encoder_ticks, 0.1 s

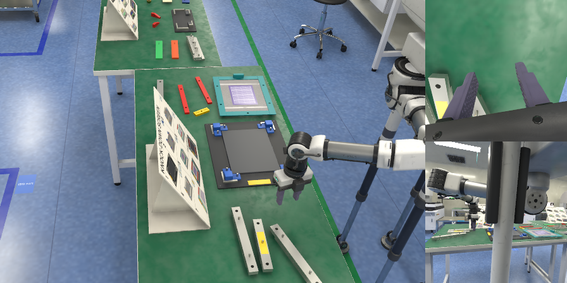R joints -79 100 99 109 83 79 49, 668 202 877, 0 0 -100, -98 -21 0, 50. Torso joints 630. Base. Camera 1099 1073 1905, -15 -74 -65, -99 16 5
1149,3184,3171,3290,2994,2944,2605,50,630,0,0,2048

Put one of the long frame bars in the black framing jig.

1123,3176,3176,3216,2992,2946,2688,50,630,0,0,2048
